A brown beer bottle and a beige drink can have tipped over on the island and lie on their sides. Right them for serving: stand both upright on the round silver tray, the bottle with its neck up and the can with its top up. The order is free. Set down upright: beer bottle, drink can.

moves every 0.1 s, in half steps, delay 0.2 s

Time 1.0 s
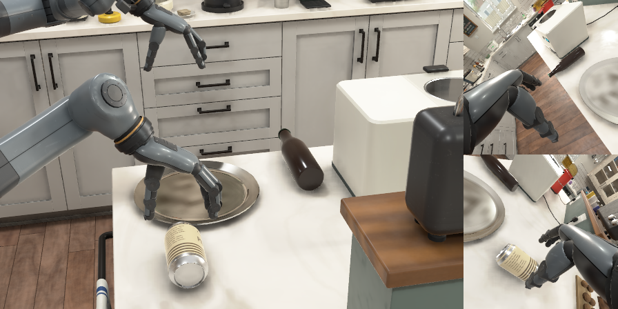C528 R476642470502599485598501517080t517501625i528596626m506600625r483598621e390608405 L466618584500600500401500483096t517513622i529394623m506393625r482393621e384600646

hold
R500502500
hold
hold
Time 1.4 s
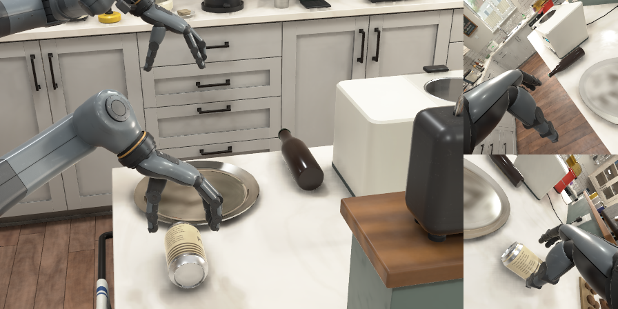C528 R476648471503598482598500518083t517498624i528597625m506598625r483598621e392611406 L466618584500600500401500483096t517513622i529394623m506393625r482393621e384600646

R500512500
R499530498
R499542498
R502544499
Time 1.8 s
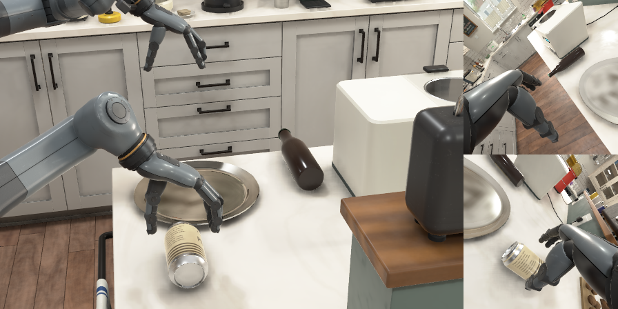C528 R477650471503598483598500518085t517496623i528598625m506598625r483598621e392612406 L466618584500600500401500483096t517513622i529394623m506393625r482393621e384600646

R502540499
R500536500t500502500i500499500m500499500
R498530501t500507500i499495500m500495500r500495500
R498522501
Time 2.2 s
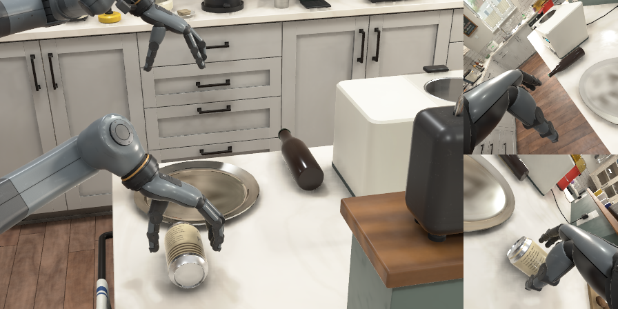C528 R477659471503598483598500518085t517496623i528598625m506598625r483598621e391616407 L466618584500600500401500483096t517513622i529394623m506393625r482393621e384600646

R500512500t500506500i500495500m500495500
Ri500495500m500495500r500495500
Rt500506500i500497500m500498500
Rt500514500i500493500m500497500r501493500
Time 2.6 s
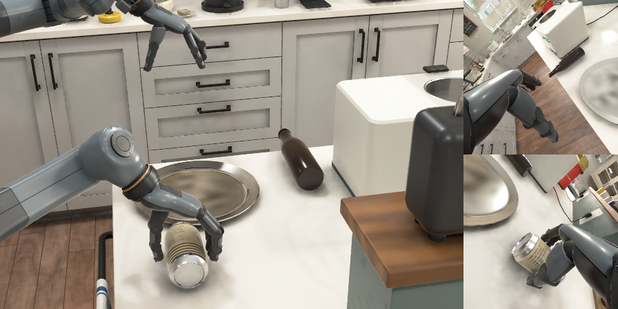C528 R477664471503598483598500518073t517503623i528592625m506593625r483593621e390618407 L466618584500600500401500483096t517513622i529394623m506393625r482393621e384600646

Rt500506500i500496500m500495500r500497500
Rt500499500i500495500r500495500
Rt500501500i500498500m500499500r500499500
Rt501519499i499491500m500497500r500498500
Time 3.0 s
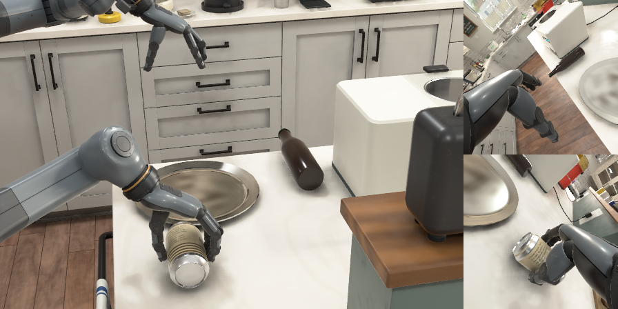C528 R477663471503598483598500518062t517510623i527588625m506589625r484588621e390618407 L466618584500600500401500483096t517513622i529394623m506393625r482393621e384600646

Rt502535494i499484499m500494499r500496500
Rt503542490i498479498m500490499r500494500
Rt503539490i498478498
Rt503540489i498476497m500487498
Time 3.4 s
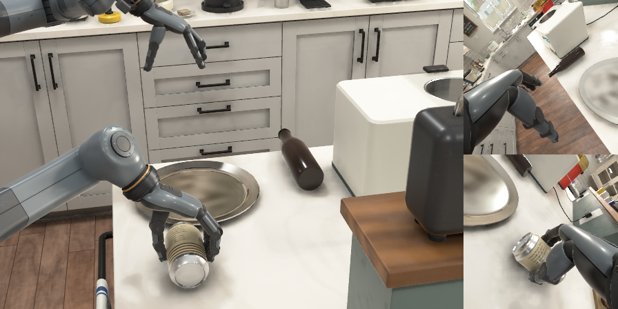C528 R477664471503598483598500518059t517512624i527587625m506588625r484587621e390618407 L466618584500600500401500483096t517513622i529394623m506393625r482393621e384600646

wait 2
R501476504502502499500
R502454510506502500500
R507444523518500502500
R508446531528498506500e506492500
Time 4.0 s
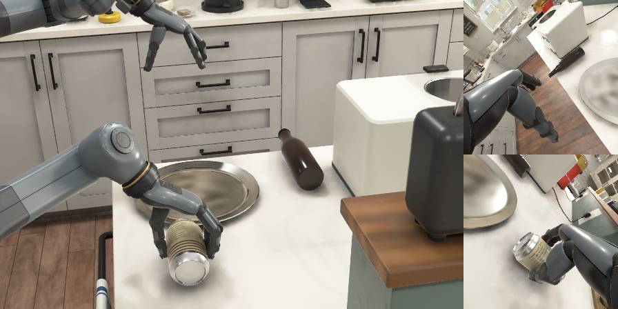C528 R477660472503599484599500517058t517512624i527587625m506588624r484587621e391618407 L466618584500600500401500483096t517513622i529394623m506393625r482393621e384600646

R510456535535500506500e503500501
R509470533536500505500
R509480533537500507500
R510482535537500507500
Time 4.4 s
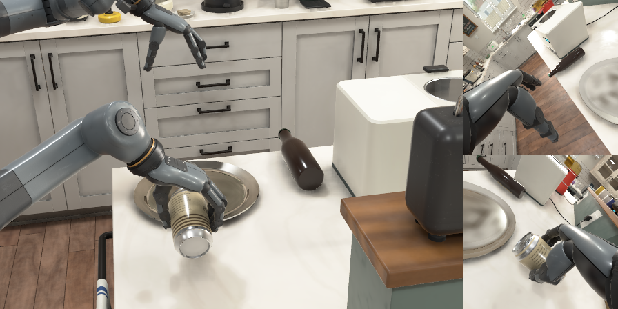C528 R479651479499600505598500517058t516512624i527587625m506588624r484587621e392616407 L466618584500600500401500483096t517513622i529394623m506393625r482393621e384600646

R511484539536500505500
R512488541536500505500
R511488543537500507500
R511490545537500507500
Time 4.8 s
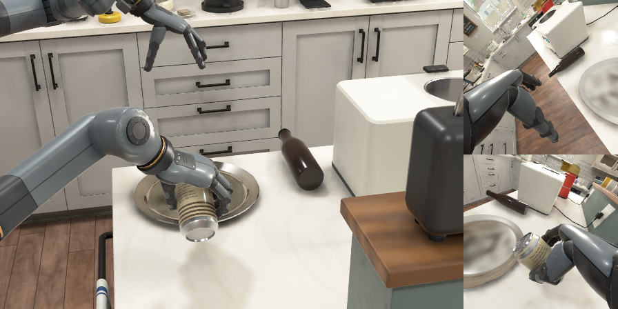C528 R481648488495594532598500518058t516512624i527587625m506588624r484587621e392622409 L466618584500600500401500483096t517513622i529394623m506393625r482393621e384600646

R511494545536500505500
R511496545536500505500
R510496548536500505500t505539489
R510498548535500508500
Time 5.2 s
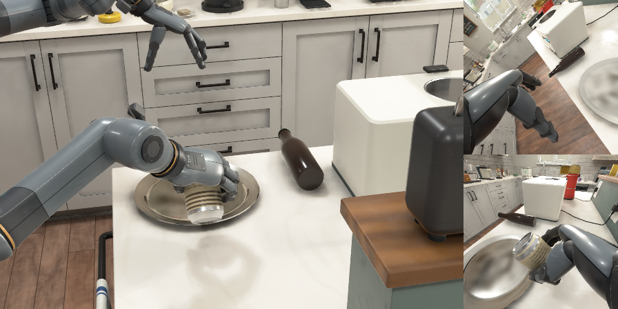C528 R483646499490581557598499518058t516512624i527587625m506588624r484587621e393630414 L466618584500600500401500483096t517513622i529394623m506393625r482393621e384600646

R510500546535500508500
R511502543536500505500
R510504541536502505500
R509506539537502507500
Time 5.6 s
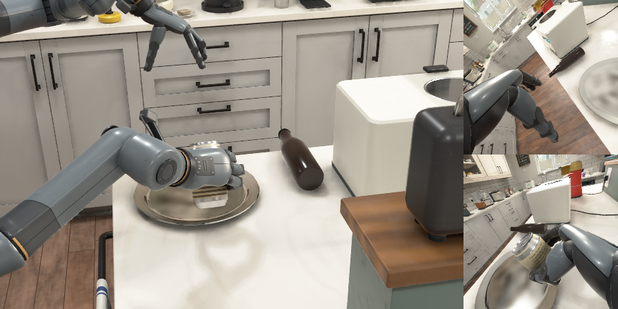C528 R486646510486562577598500518058t516512623i527587625m506588624r484587621e394638420 L466618584500600500401500483096t517513622i529394623m506393625r482393621e384600646

R507506540537500507500
R507510538536500505500
R508512538535500506500
R508516538530500505500t506539489
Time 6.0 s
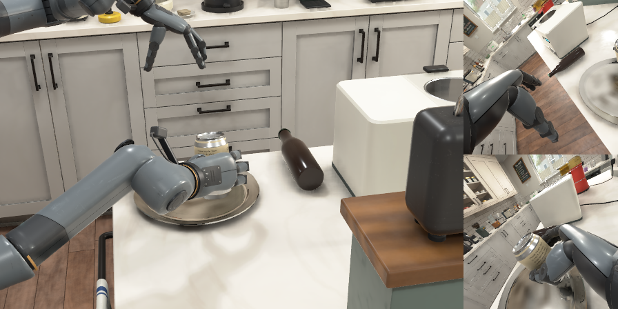C528 R488646519484538591598499518058t516512623i527587625m506588624r484587621e394647428 L466618584500600500401500483096t517513622i529394623m506393625r482393621e384600646

R506522532520500503500
R503526525512500502500
R501516513
R500504504
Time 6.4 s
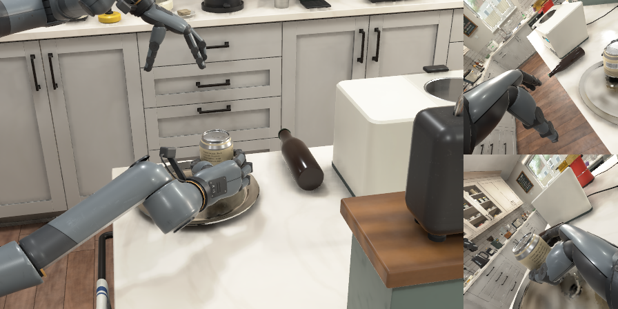C528 R490650526483519597598499517058t517512623i527587625m506588624r484587621e393653436 L466618584500600500401500483096t517513622i529394623m506393625r482393621e384600646

hold
hold
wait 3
R499496498
hold
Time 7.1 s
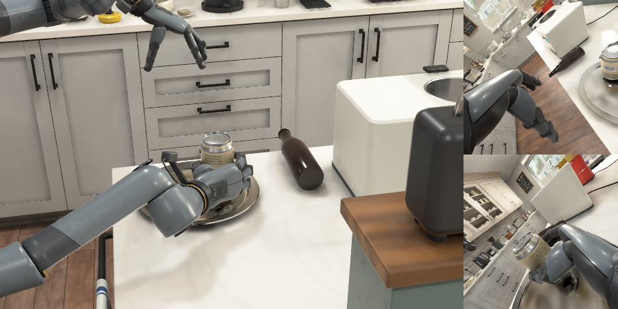C528 R490652528483518597598499517058t517512623i527587625m506588624r484587621e393655438 L466618584500600500401500483096t517513622i529394623m506393625r482393621e384600646

hold
hold
R497500499502500499500
R497506497506500498500
R498508494509500496500
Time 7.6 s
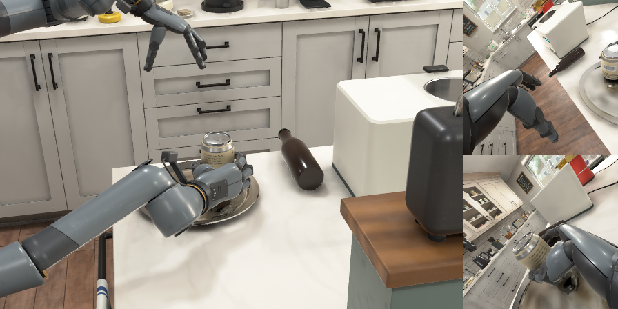C528 R490652528483518597598499517058t517512623i527587625m506588624r484587621e393654438 L466618584500600500401500483096t517513622i529394623m506393625r482393621e384600646

R498508494510500498500
R498508494506500500500
R497506497504500499500
R497506499
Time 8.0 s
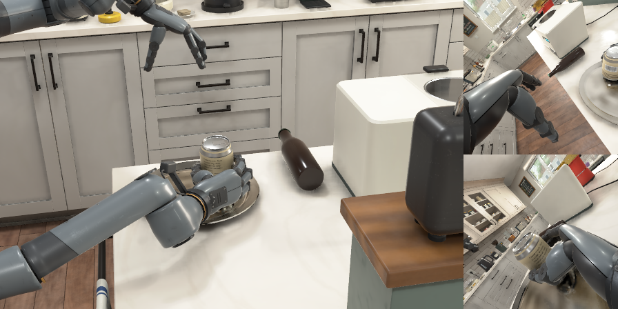C528 R490654527483512598598497517058t517512623i527587625m506588624r484587621e391656440 L466618584500600500401500483096t517513622i529394623m506393625r482393621e384600646

R498508501
R500508500
R499498498
R499496498
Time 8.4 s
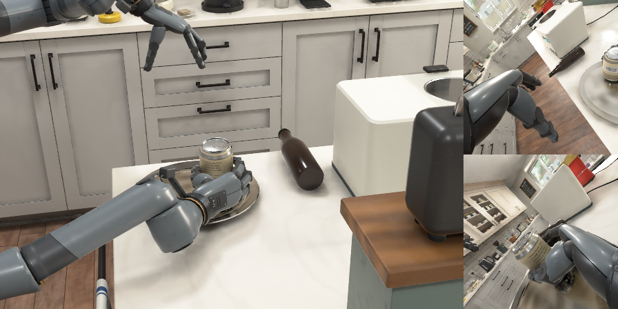C528 R490655527484511598598495517058t518512623i527587625m506588624r484587621e391657441 L466618584500600500401500483096t517513622i529394623m506393625r482393621e384600646

hold
hold
hold
hold
Rt502527495i499484499m500492499r500496500
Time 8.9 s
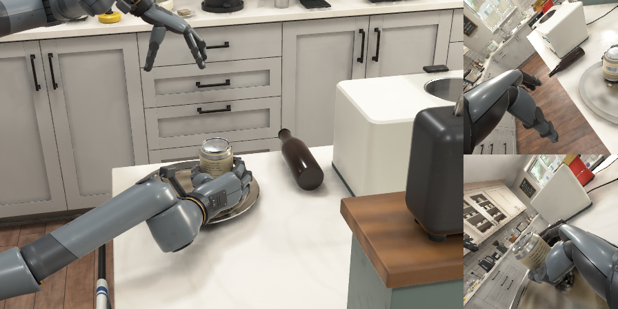C528 R490654526483512598598496517058t518512623i527587625m506588624r484586621e391657441 L466618584500600500401500483096t517513622i529394623m506393625r482393621e384600646

Rt500506500i500496500m500498500r500499500
Rt500499500i500501500m500501500r500501500
R500500500t500499500i500502500m500502500r500502500
Rt501499500i500502500m500502500r500503500
Rt501499500i500502500m500503500r500503500
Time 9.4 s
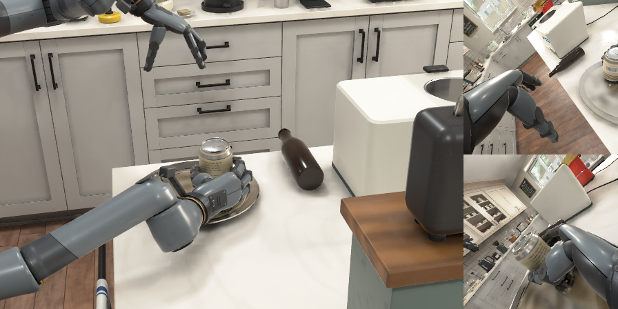C528 R490654526483512598598496517062t517509624i527588625m506589624r484587621e391657441 L466618584500600500401500483096t517513622i529394623m506393625r482393621e384600646

Rt500493499i501506500m500506500r499506500
Rt500488500i501511500m500510500r499509500
Rt499491500i501508500m500506500r499506500
Ri500502500m500502500r500502500
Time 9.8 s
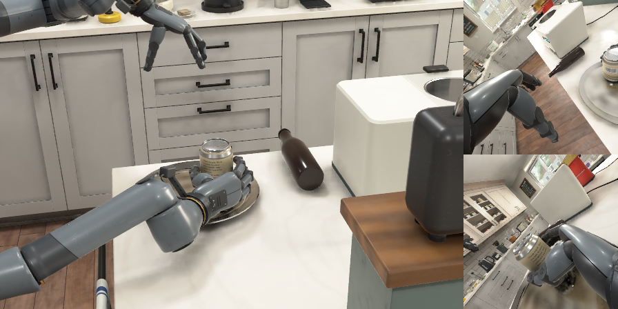C528 R490654526483511598598496517071t518506623i528593625m506593624r483592621e391657441 L466618584500600500401500483096t517513622i529394623m506393625r482393621e384600646

Rt499500500i500496500m500497500r500498500
Rt500501500i500495500m500496500r500497500
Rt500501500
hold
hold
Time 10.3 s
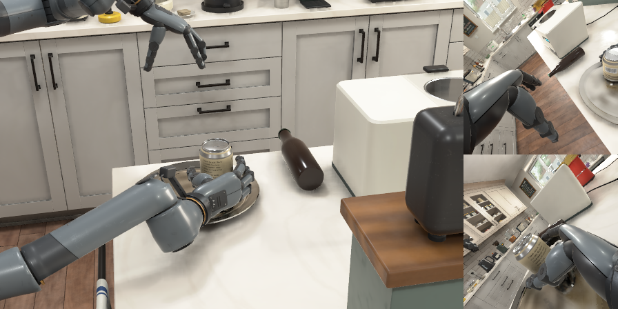C528 R490654526483511598598496517080t517499623i528595625m506596624r483595621e391657441 L466618584500600500401500483096t517513622i529394623m506393625r482393621e384600646

R502496478t500497500i500503500m500503500r500504500 L518502491t500497501i500503501m500504500r500504500
R508492454t500496500i500504500m500504500 L540504482t500491502i499509501m500509500r501510500
R514484428 L562508471499500498500t500495501i499506501m500501500r501506500
R517478412 L578512463499500496500t500482503i499508502m500506500r500505500
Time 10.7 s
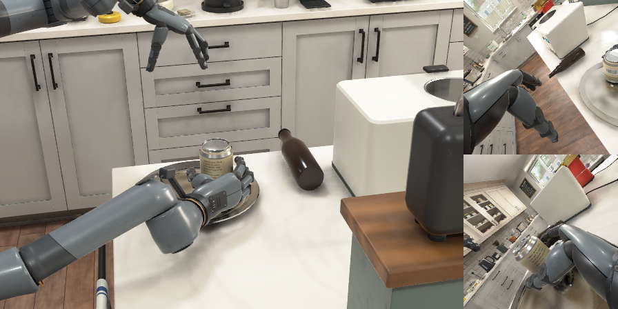C528 R490654523484512598598496517081t517498623i528595625m506596625r483596621e390657441 L469619583500600500401500483096t517511622i529396624m506395625r482395621e386600645

R517466407 L585516460500500494500t500496500i500502500r500502500
R518458409 L587520459499500492500t500497500i500504500r500504500
R515452419 L586522462498500490500i500501499m500504500
R512450433 L586526462498500490500t500496500i500501500
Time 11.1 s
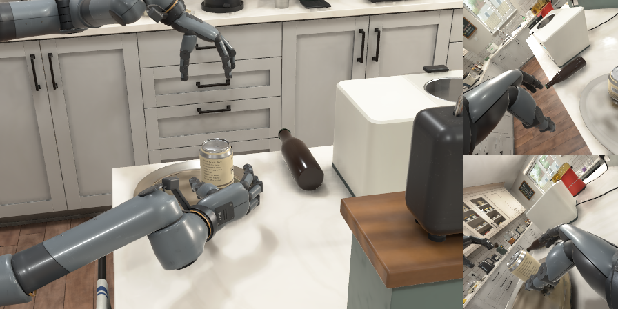C528 R493648505484511598598496517086t517495623i528598625m506598624r483598621e390654435 L486621575502600500401502483079t517499625i528404626m506402625r483402621e398603636

R510456449 L586528462498500490500t501481501i499508501m500507500r500501500
R508468465 L586532462496500491500t500497500i500502500m500501500e540504443
R503482481 L584536462496500491500t500506499i500499499
L582538463497500488500
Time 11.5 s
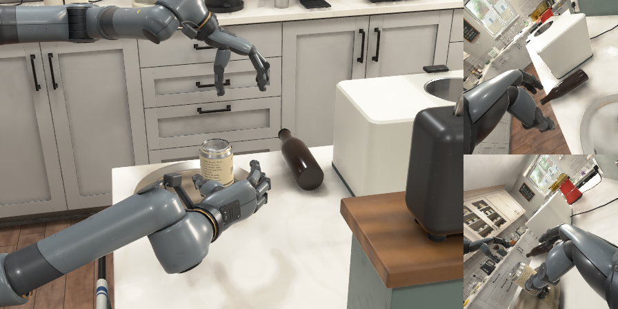C528 R496638491484512598598495517086t517495623i528598625m506598624r483598621e391650430 L504627566508600498402507483067t517491625i528409626m506407625r483405621e409605624

L578544465497502488500
L575550468497502488500
L566554472497500488500
L552554475497500488500
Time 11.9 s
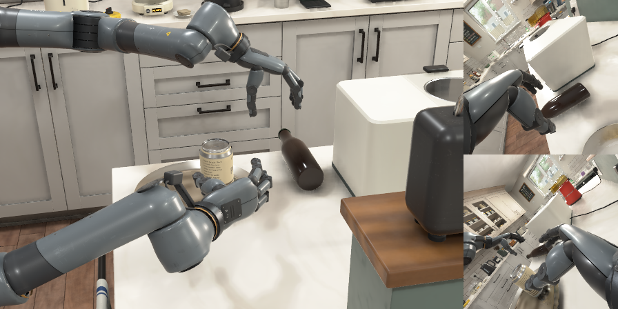C528 R496636490483511598598495517086t517495623i528598625m506598624r483598621e392649429 L522636558514599496402513484079t517501624i528406624m506405625r483405621e416606610

L533548485498500490500
L517540493
L506524500
hold
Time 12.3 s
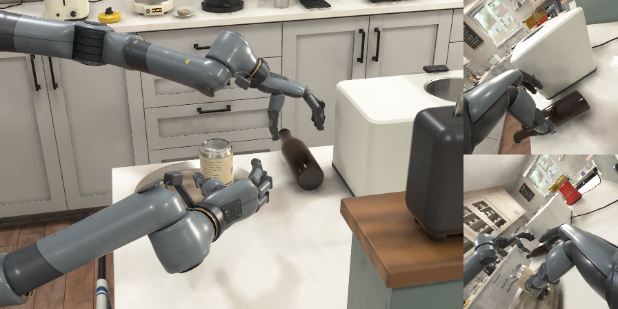C528 R496637490483511598598495517086t517495623i528598625m506598624r483598621e392649429 L532647554520598495403519484079t517501624i528406624m506405625r483405621e419610598

hold
R500500500
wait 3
R500500500
hold
hold
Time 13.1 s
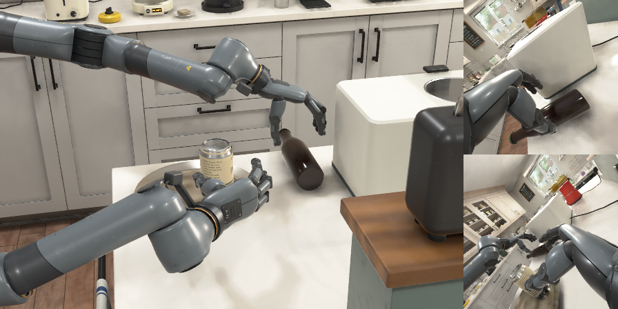C528 R496637490483511598598495517086t517495623i528598625m506598624r483598621e392649429 L533649554521598495403520484079t517501624i528406624m506405625r483405621e419611597

L499520503
L499538503
L499548503e497514497
L501546504
L501540504
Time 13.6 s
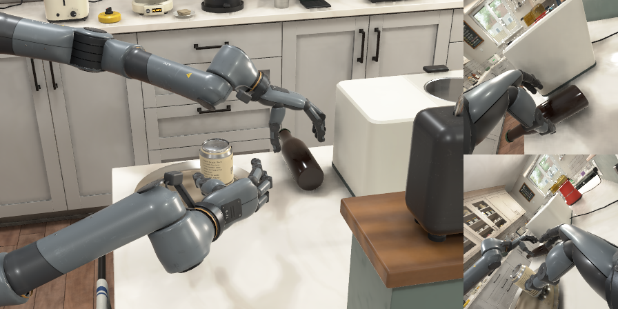C528 R496637490483511598598495517086t517495623i528598625m506598624r483598621e392649429 L533654554520598495403519484079t517501624i528406624m506405625r483405621e419613596

L498534501t500497500i500504500m500503500r500503500
L498526501t500495500i499506500m500505500r500505500
L500518500t500495500i499506500m500505500
L503510501t500495500i499505500m500505500r500505500
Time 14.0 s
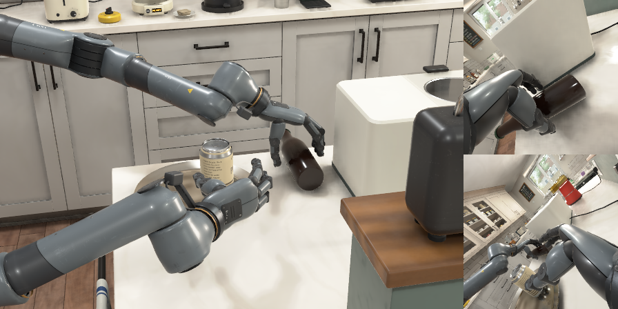C528 R496637490483511598598495517086t517495623i528598625m506598624r483598621e392649429 L533662554520598495403519484076t517500624i528408624m506407625r483406621e418616595

Lt500495500m500505500r500505500
L503498501t500491500i500506500m500503500
Lt500499500i500503500r500502500
Lt500496500i499506500m500505500r500505500
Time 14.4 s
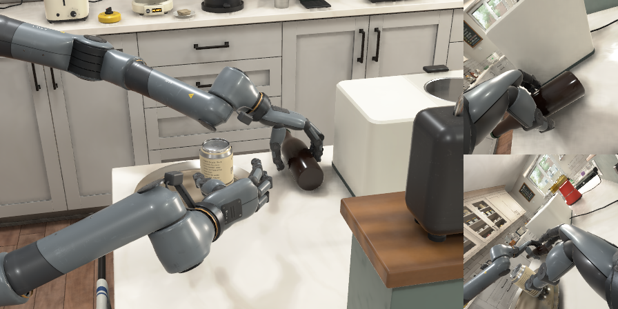C528 R496637490483511598598495517086t517495623i528598625m506598624r483598621e392649429 L533664554521598495403519484064t517494624i527414624m506413625r484412621e418617594

Lt500496500i500501500
Lt500496500m500505500r500505500
Lt500499500i500501500m500501500r501506500
Lt501485498i499510499m500504499r500502500
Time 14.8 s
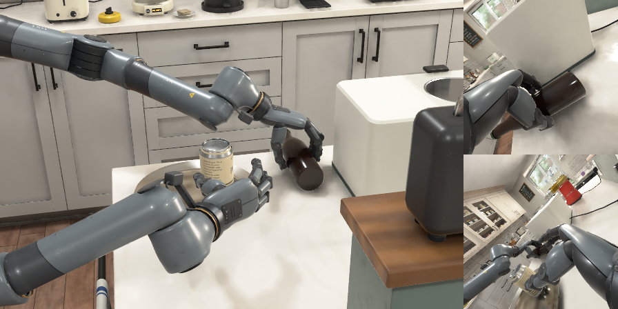C528 R496637490483511598598495517086t517495623i528598625m506598624r483598621e392649429 L534664555521598495403519484057t517490624i527416624m506417625r484417621e418617594

Lt502470494i499518498m500508498r500504500
Lt503460490i498523497m500511498r500505499
Lm500511498
Lt503460490i498524496m500513498r500506499
hold
Lt504460489
hold
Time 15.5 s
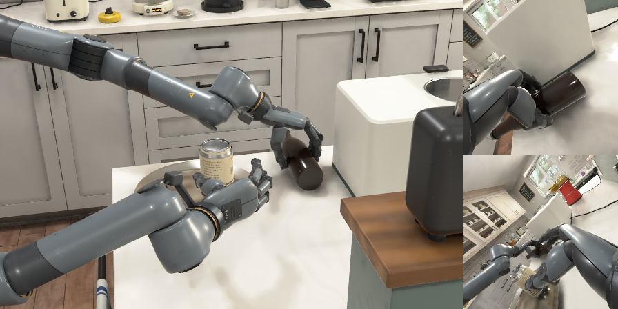C528 R496637490483511598598495517086t517495623i528598625m506598624r483598621e392649429 L534664555521598495403519484052t517488624i527419625m506419624r484418621e418617594

L500496500
L500476500
L497450499
L493416498501500497500
L487394494504502499500e503458529
L480386493509506496500e506452530
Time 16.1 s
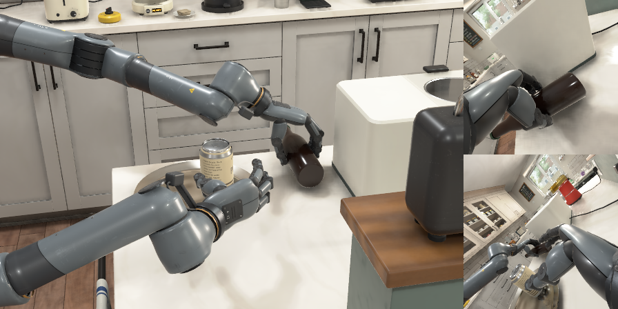C528 R497637490483511598598496517086t517495623i528598625m506598624r483598621e392649429 L534660555520598495403519484052t517488624i527419625m506419625r484419621e418615595

L475388491515508494500e503456529
R498500501 L468394489520512492500e502460527
L463400487524514490500e498458529
L459412484528516489500
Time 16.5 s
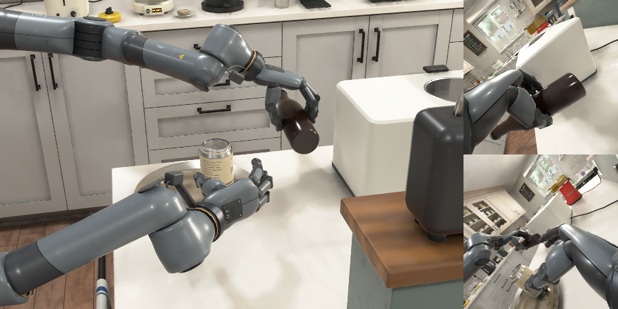C528 R496637490483511598598495517086t517495623i528598625m506598624r483598621e392649429 L530638554524597500404523488052t517488624i527419625m506419625r484419621e419607601

L457424485530518488500
L455436484532518489500
L455442484532518489500
L453450484532518487500
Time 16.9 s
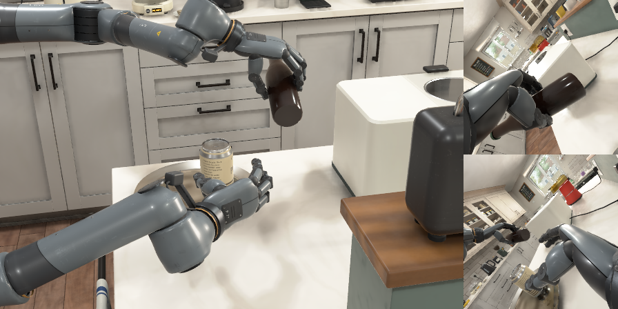C528 R496637490483511598598495517086t517495623i528598625m506598624r483598621e392649429 L522620551532593516405532505052t517488624i527420625m506419625r484419621e418599607

L451456485532518487500
L448464484530518488500e492476523
L447468485530518490500e492476523
L446476483532518489500e490480519
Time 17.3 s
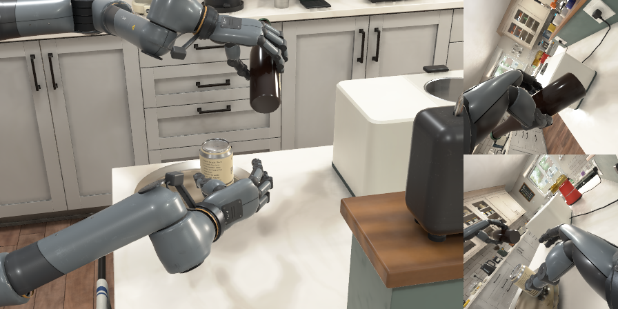C528 R496637490483511598598495517086t517495623i528598625m506598624r483598621e392649429 L512609549544584532411537526052t517488624i527420625m506419625r484419621e416595612

L446480483532516487500e491484521
L446490483530516488500e490486519
L447492485530518488500e488484520
L445500485530518490500
